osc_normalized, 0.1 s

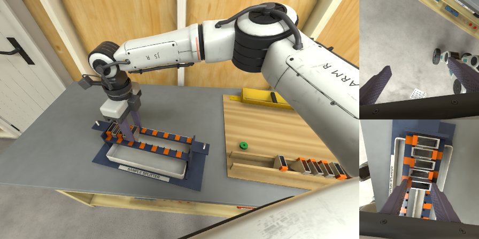R 486 38 131, 0 1 -100, 85 -52 0, 51. L 180 450 235, 0 0 -100, 29 -96 0, 128. Base. Head -17 48. Camera 145 -23 540, 63 -20 -75, -30 -96 0

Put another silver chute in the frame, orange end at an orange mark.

[0.003, -0.002, -0.014, 0.000, 0.000, 0.000, 0.04, 0.000, 0.000, 0.000, 0.000, 0.000, 0.000, -1.00, 0.000, 0.000, 0.000, 0.000, 0.000]
